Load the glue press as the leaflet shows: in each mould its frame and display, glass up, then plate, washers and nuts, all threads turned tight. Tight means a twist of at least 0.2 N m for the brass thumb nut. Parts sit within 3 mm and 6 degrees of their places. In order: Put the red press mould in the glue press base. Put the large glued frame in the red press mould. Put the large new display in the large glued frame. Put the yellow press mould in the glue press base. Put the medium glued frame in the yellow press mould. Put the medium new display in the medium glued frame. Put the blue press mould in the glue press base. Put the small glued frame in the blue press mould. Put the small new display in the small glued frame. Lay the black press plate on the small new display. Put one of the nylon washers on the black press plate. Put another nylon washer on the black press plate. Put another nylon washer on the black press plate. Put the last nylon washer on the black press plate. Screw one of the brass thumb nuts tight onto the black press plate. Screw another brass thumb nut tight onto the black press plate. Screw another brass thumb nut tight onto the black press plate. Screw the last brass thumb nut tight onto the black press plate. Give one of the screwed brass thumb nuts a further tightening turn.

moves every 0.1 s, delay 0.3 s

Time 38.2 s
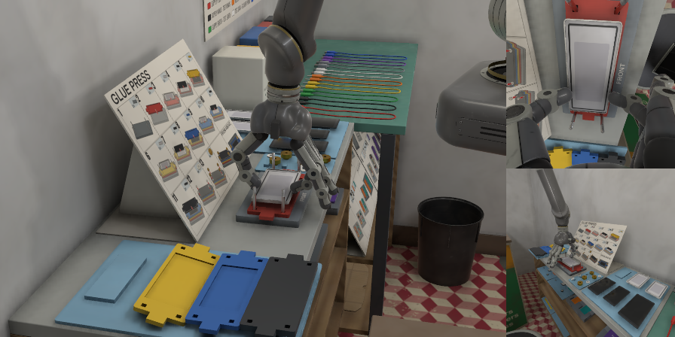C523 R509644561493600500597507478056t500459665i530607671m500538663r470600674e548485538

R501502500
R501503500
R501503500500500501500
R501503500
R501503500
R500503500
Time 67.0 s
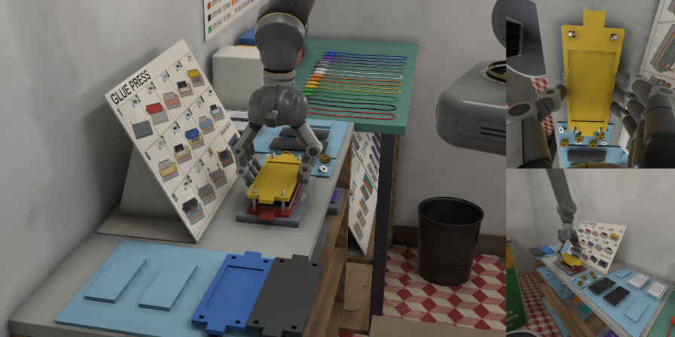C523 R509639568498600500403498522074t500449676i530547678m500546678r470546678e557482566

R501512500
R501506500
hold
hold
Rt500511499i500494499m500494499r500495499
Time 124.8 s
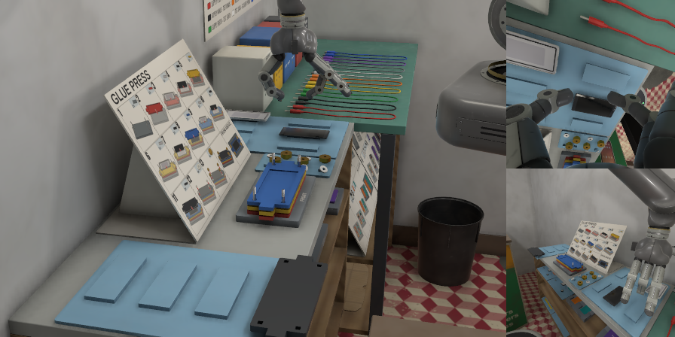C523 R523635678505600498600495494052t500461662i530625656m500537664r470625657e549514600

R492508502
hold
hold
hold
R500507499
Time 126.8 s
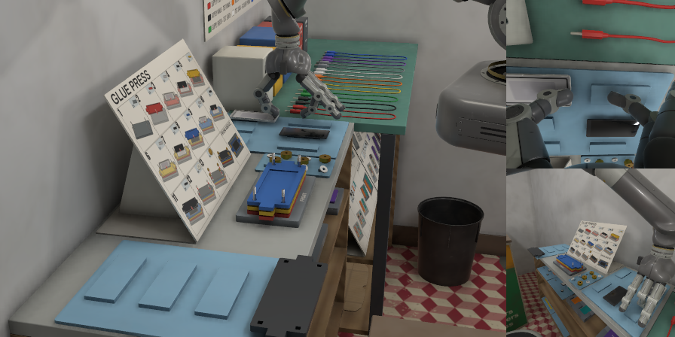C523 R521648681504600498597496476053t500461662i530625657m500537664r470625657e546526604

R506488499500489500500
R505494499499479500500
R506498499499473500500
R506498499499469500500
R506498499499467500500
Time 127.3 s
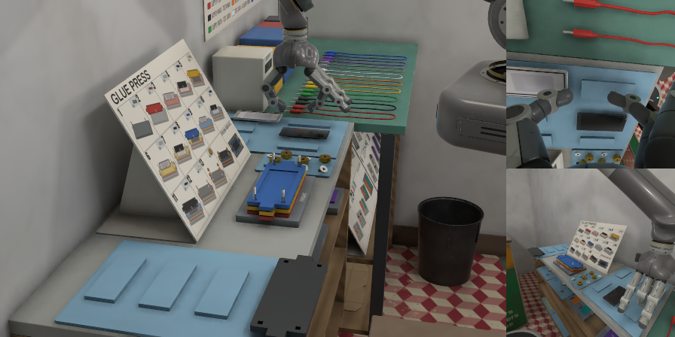C523 R525644680504600499599496484053t500461662i530625657m500537664r470625657e549520603

R506498499498468500500
R506498499498468500500
R505499498499468501500
R505499499499468501500
R505499499499467501500
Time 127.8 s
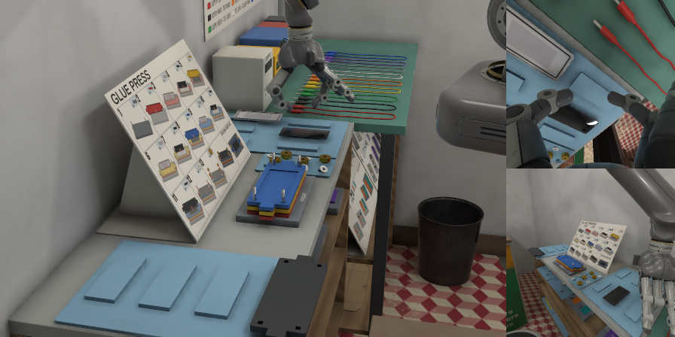C523 R529643680504600499590496543053t500461662i530625657m500537664r470625657e555515606

R505500499499467500500
R505499499499468500500
R505499499499468500500
R505499499499468500500
R505500499499468500500
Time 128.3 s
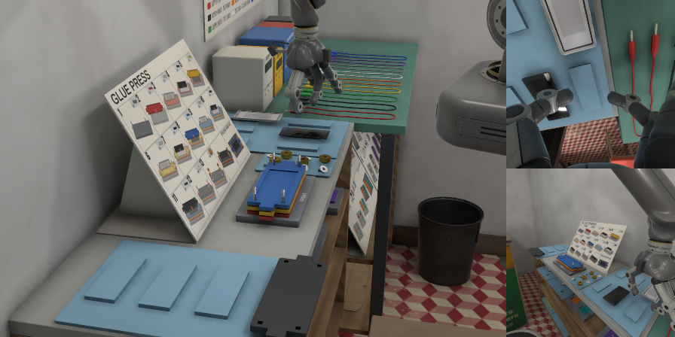C523 R531642679504600500546498589053t500461662i530625657m500537664r470625657e562511609

R505500499499468501500
R505499499499468500500
R504498499499468500500e515498507
R501499500499468500500e515500508
R499499501499468500500
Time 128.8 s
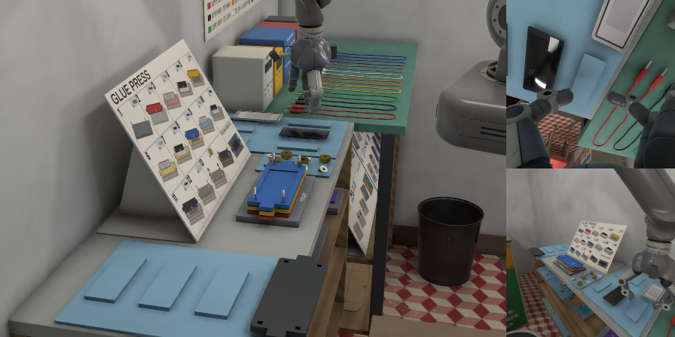C523 R534642678503600500484500599053t500461662i530625657m500537664r470625657e569509612

R497499501499468500500
R496499501499468500500
R496499501499467500500
R496500501500467500500
R496500501500468500500
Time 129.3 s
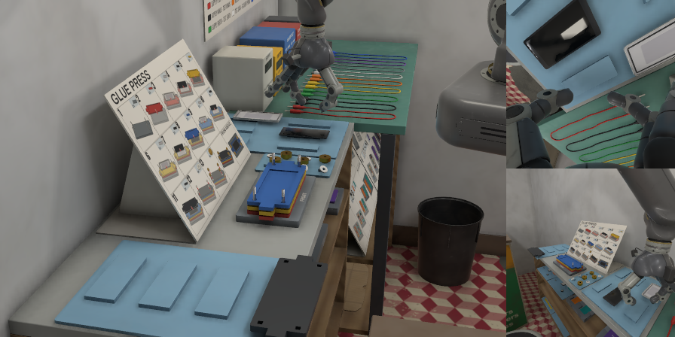C523 R534641678502600501428501570053t500461662i530625657m500537664r470625657e576509615

R495500501499468500500
R495500501499468500500
R496500501500468500500
R495499501500468500500
R495499501500468500500
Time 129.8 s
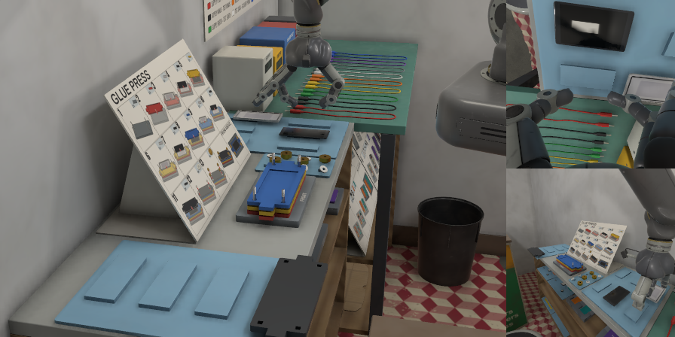C523 R532641679502600501401502512053t500461662i530625657m500537664r470625657e580511618

R495500501500467500500
R495500501500467500500
R495499502500468500500
R494499502500468499500
R493500501500468499500
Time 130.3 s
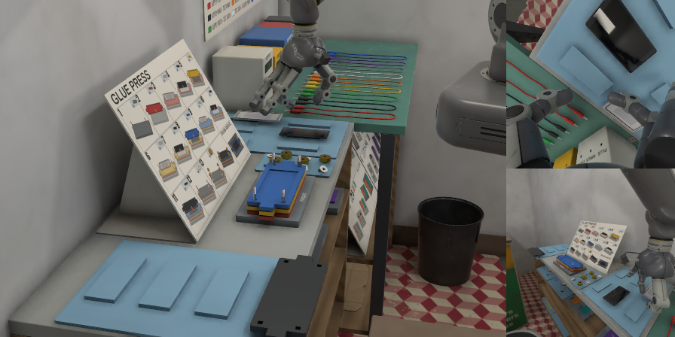C523 R529641680501600501413502450053t500461662i530625657m500537664r470625657e583513621

R493500501500470500500
R492500502500475500500
R488499503500482500500
R471499506500490500500
R458500509
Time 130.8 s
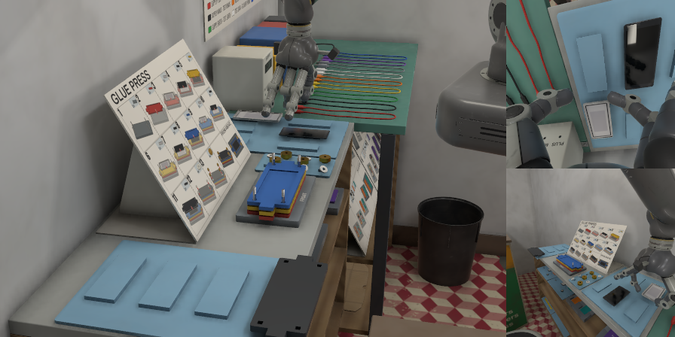C523 R526641681501600502459502409053t500461662i530625657m500537664r470625657e585516623

R462501508
R476502505
R490501503
R497500501
hold
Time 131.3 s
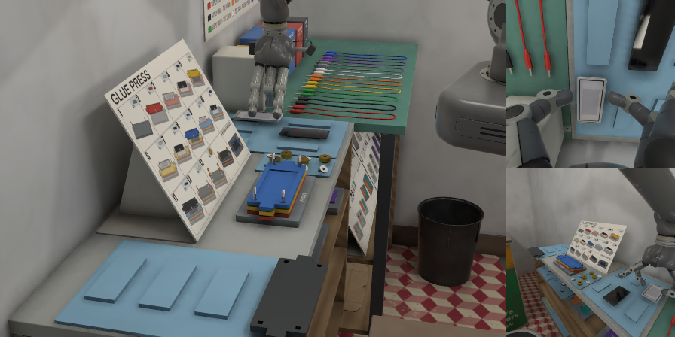C523 R510641684501600501477502403053t500461662i530625657m500537664r470625657e575526624

hold
R501506499
R501512499
R500516498
R500515498
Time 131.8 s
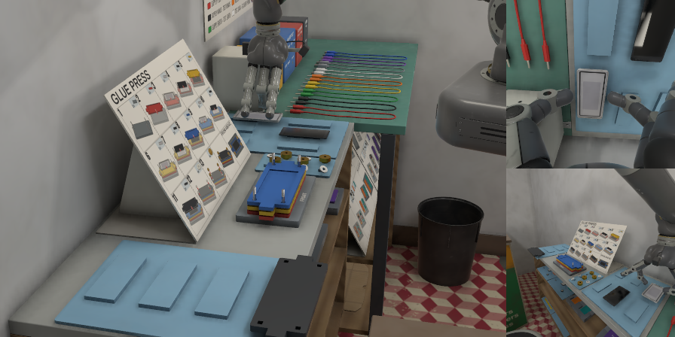C523 R507641685501600502476502403053t500461662i530625657m500537664r470625657e572528623

R500512499
R500509500e503507503
R500505500
hold
hold
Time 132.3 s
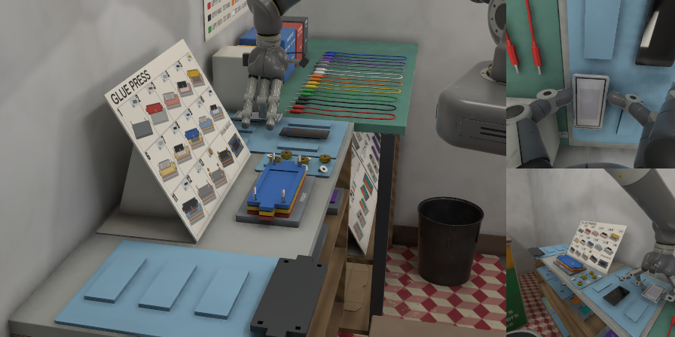C523 R507648684501600502476502403053t500461662i530625657m500537664r470625657e571532624

hold
hold
Rt500504496m500495496
hold
Rt500504497
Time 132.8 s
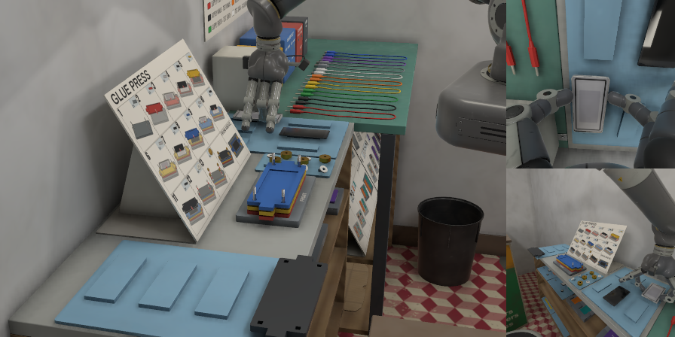C523 R507650684501600502476502403053t500461662i530625657m500537664r470625657e572534625

Rt500500501m500501500
Rt500500502i500498502m500497499r500498502
Rt500501502i500494505m500495499r500493506
R500498500i500491508r500493506
R500492500t500503499i500492507m500495498r500492506
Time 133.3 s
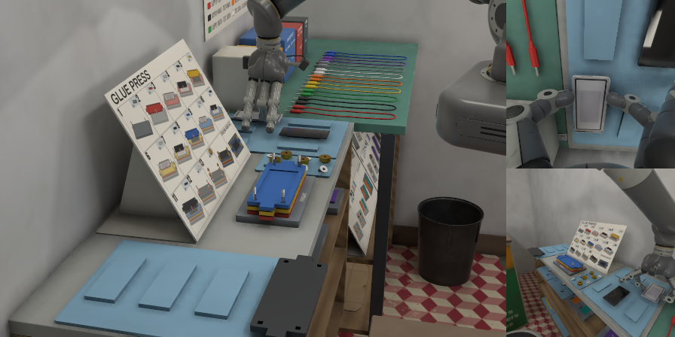C523 R507650684501600502476502403048t500463659i530625657m500535661r470625657e572533625

R500486500t500504498i500492506r500492506
R500482500m500496498r500492506
R500484500r500492505
R500491500i500501499r500492505
Rr500493504
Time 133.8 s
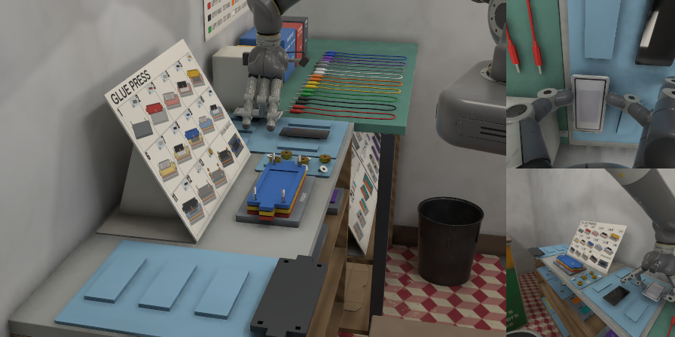C523 R507646684501600502476502403048t500462661i530615665m500534661r470615665e573531625

Rr500493504
hold
R503498499
R513493497500501500500
R523488492500503500500
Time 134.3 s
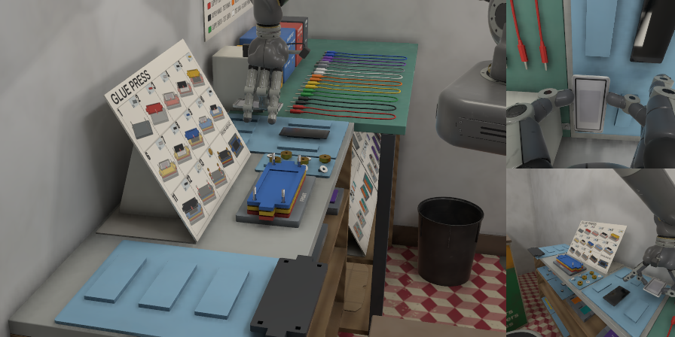C523 R507642684501600502476502403048t500462660i530606671m500534661r470604672e573529624

R532484482500508501500
R531485469499514500500
R518489455499517500500
R504493445499518500500
R496495442499519499500
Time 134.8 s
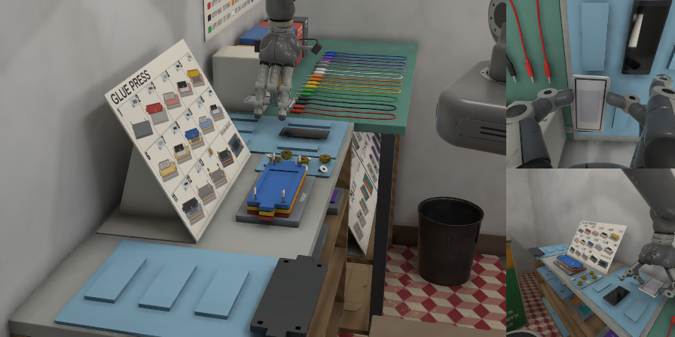C523 R517638680500600502470502405048t500463660i530606671m500534661r470601673e581518623

R493497443499521499500
R493497443499522499500
R493497443499522500500
R492497443499523500500
R492497443499523499500
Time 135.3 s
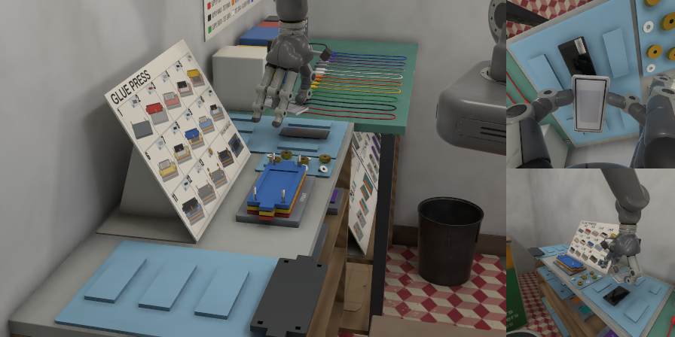C523 R520634651501600502438502422048t500463660i530606671m500534661r470601673e581498610

R493497442499523499500
R493497442499523500500e488486472
R493497443500522500500e488488472
R492497443500522499500
R492497443499521499500
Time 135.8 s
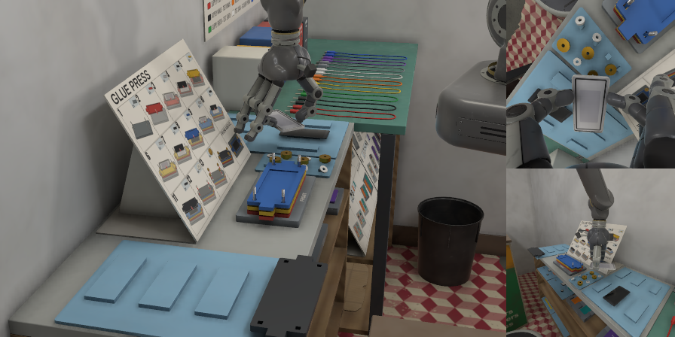C523 R515632618502600501410502457048t500463660i530606671m500534661r470601673e573487594

R493497443499520499500
R493498443499519500500
R493500444500517500500
R493508448500515499500
R494515457499512500500
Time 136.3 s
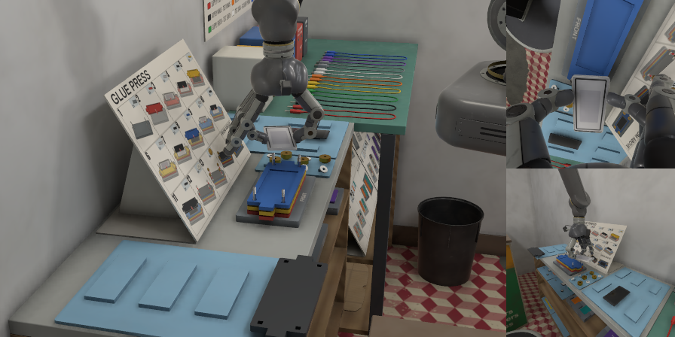C523 R511631586503600500400503498048t500463660i530606671m500534661r470601673e566481576

R497520476499507500500
R500520492
R500514500
R499506501
hold
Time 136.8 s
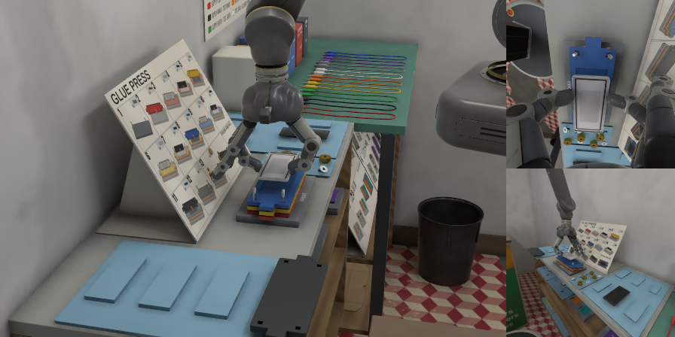C523 R508636562504600499403504524048t500463660i530606671m500534661r470601673e556482564

hold
R500503500500500501500
R500505500
R501505500
R500504500501500500500
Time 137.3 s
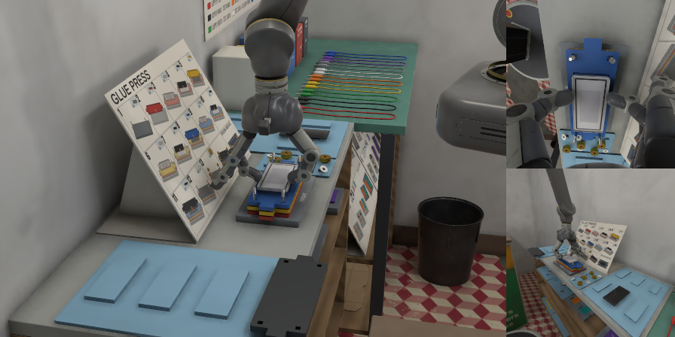C523 R508640562504600499403504524048t500463660i530606671m500534661r470601673e553484564

R500503500
R500502500
R500502500
hold
R500500500
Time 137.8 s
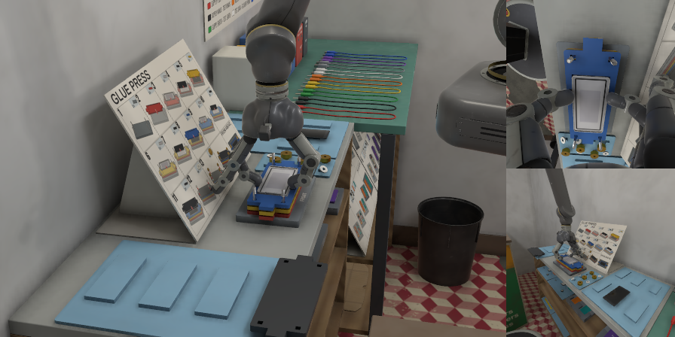C523 R508643562503600500403503524048t500463660i530606671m500534661r470601673e551486564

hold
Rt500503499i500504498m500497499
Rt500501500i500501499m500499500
R500499500t500499501i500499500m500501501
R500498500t500497504i500498502m500502504
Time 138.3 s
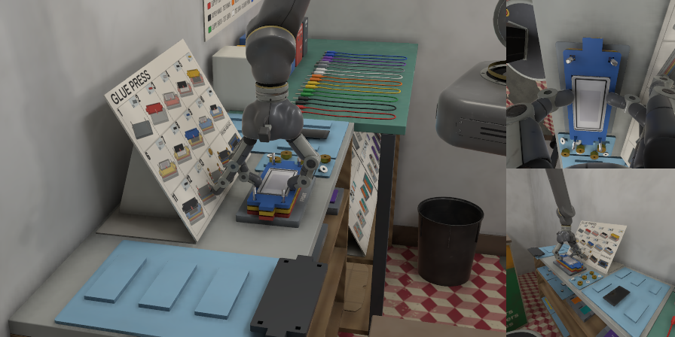C523 R508643562503600500403503524048t500463660i530606671m500534661r470601673e551486564

R500496500t500496505i500501500m500504506r500502499
R501490500i500510494r500512493
R502483500i500512491r500516490
R505478499500501502500i500509493r500516489
R508479498500500503500t500500499r500512491
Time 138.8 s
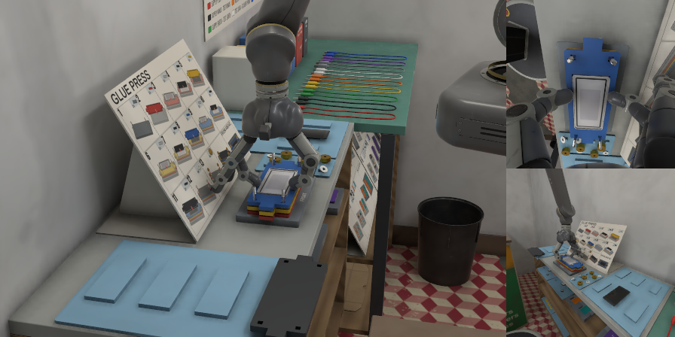C523 R508642562503600500403503524055t500459664i530608671m500538666r470602673e552485564

R506488498i500505496r500508493
R503497500i500505496r500505496
Ri500505496
R500500500i500505496r500502498
Ri500505496
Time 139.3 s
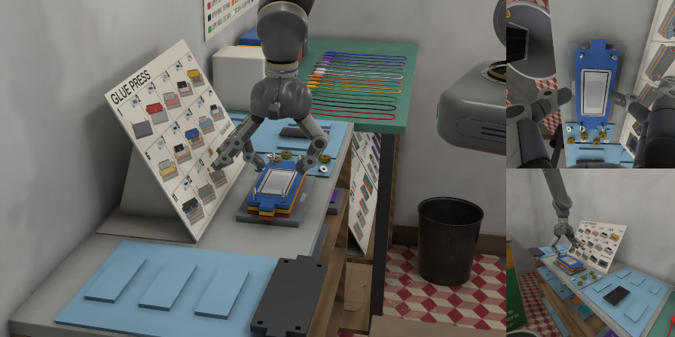C523 R510633561499600500403500523057t500459665i530615665m500539667r470622659e561478562

Ri500505496
R500499506500501500500t500503495i500505495m500497495
R503498517t500502499i500503497m500497499r500499501
R506498531500506500500t500501499i500503497m500498496r500501500
R508500544500515500500t500501500m500499500r500500501
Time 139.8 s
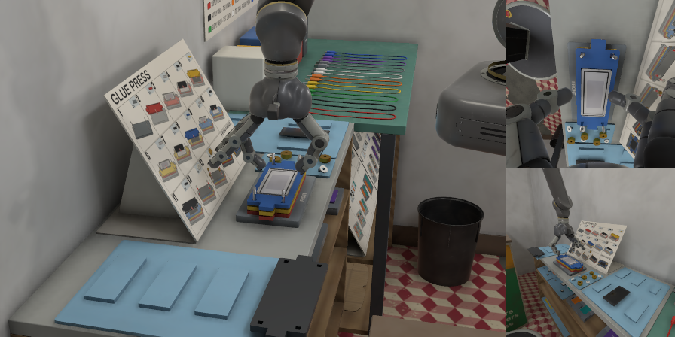C523 R510633561500600500403500524056t500459665i530621660m500538667r470624657e561478562

R509502552500523500500t500502501i500502498m500496499r500496503
R511503557500528500500t500501497i500504496m500500498r500499500
R512503559500530500500t500501500i500504497m500498498r500501500
R511503558500531500500t500500499i500505495m500502499r500503498
R510503556500532500500t500500499
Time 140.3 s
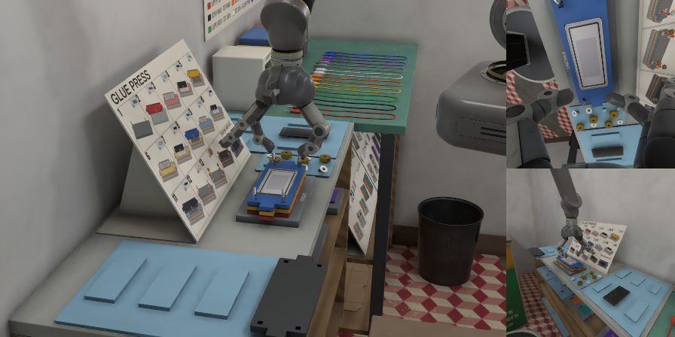C523 R514633583500600500413500549049t500462662i530620661m500534664r470622659e564479569

R510502554500532500500
R510502554500532500500e503510522
R511503556500532500500
R511503558500532500500
R511503559500531500500
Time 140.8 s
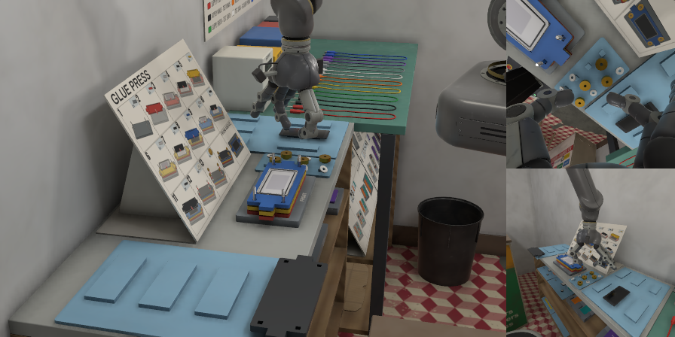C523 R520634615500600498458501591049t500462660i530624657m500535662r470625657e566483581

R510504556500527500500
R509507551501522500500
R507511539501514500500
R504514522501506500500
R502512509501501500500
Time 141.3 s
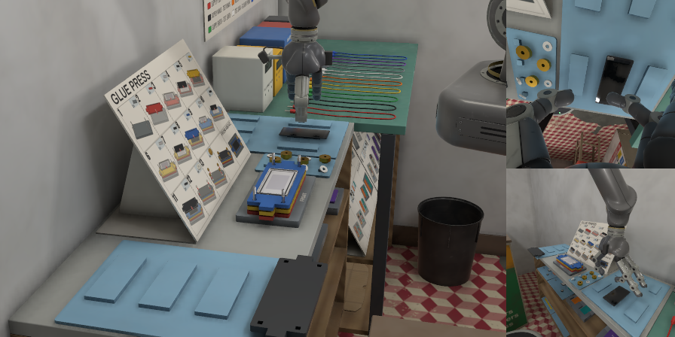C523 R527637647499600497515503599049t500462660i530624657m500535662r470625657e566492595

R501506502
hold
hold
hold
R500506500
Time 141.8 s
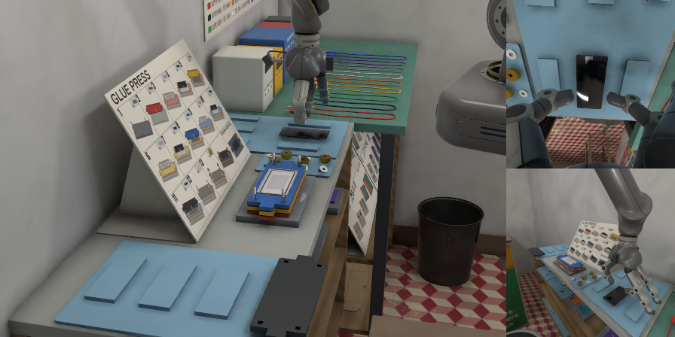C523 R528642656500600498524502597049t500462660i530624657m500535662r470625657e564499601

R500512500
R500516500
R500515500
R500512499
R500509499
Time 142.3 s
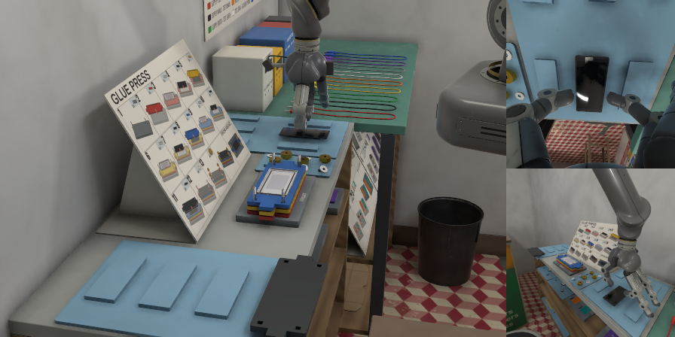C523 R528645656500600498524502597049t500462660i530624657m500535662r470625657e564501602

R500505500
hold
hold
hold
Rt500505498m500496498
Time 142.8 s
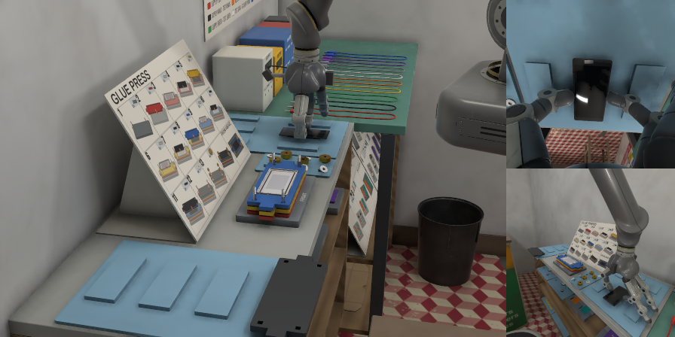C523 R528651656499600498524502597049t500462660i530624657m500535662r470625657e562505604

hold
Rm500496498
Rt500499500m500501500
Rt500501500i500497503m500497499r500497502
Ri500494505m500496499r500493506
R500496500t500503498i500493506m500495498r500493506
R500490500i500492506r500492506
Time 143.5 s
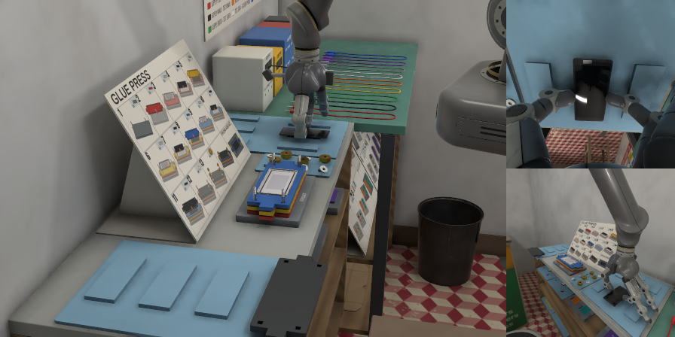C523 R528651656499600498524502597046t500464659i530624657m500534661r470625657e562505604

R500484500i500492506r500492506
R500482500i500492506r500492506
R500486499i500492505r500492505
R500494500i500492505
Ri500492505
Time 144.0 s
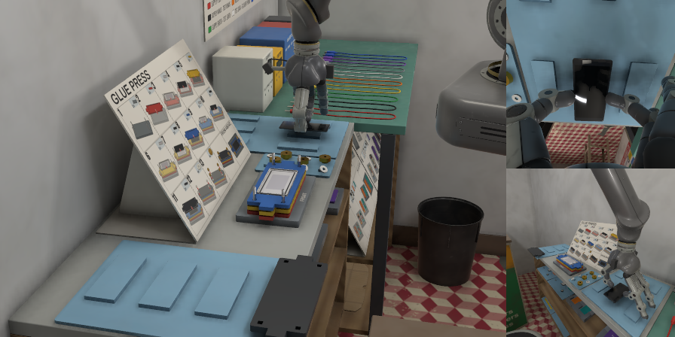C523 R528645656499600498524502597046t500464658i530614665m500533661r470613666e563502603

Ri500493504r500495502
Ri500495503r500495503
R499498494
R497495484500499500500
R494492471500494500500
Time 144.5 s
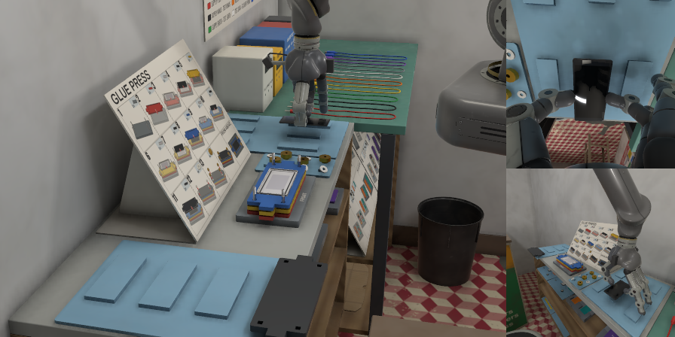C523 R528643656499600498524502597046t500464658i530602673m500533661r470604672e564500601

R491492459501485500500
R489492451501478500500
R488492447500473500500
R489492446500470499500
R489493446500468499500e503485481
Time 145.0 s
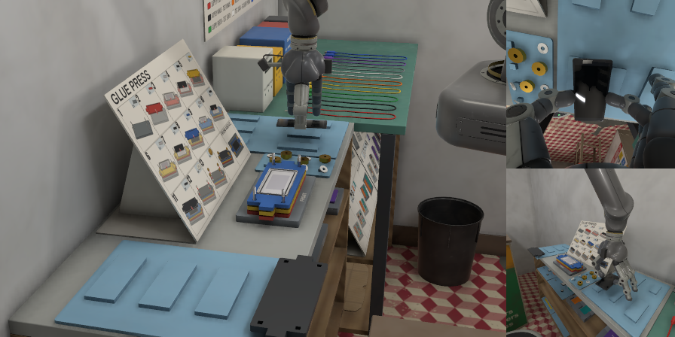C523 R525640641499600499508501600046t500464658i530600674m500533661r470601674e564494595

R489493447499468500500
R489493448499468500500
R489492448500468499500
R489493447500468499500
R488493446499468499500
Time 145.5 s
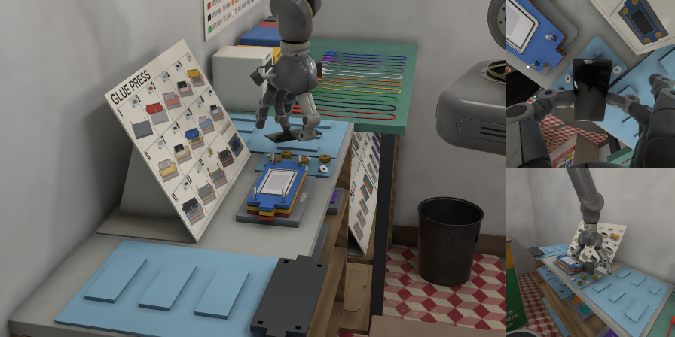C523 R519636611500600500450500587046t500464658i530600674m500533661r470601674e565485583

R488493446499470499500
R489498448500473500500
R490507452500477500500
R493514465499485500500
R497520484499493500500
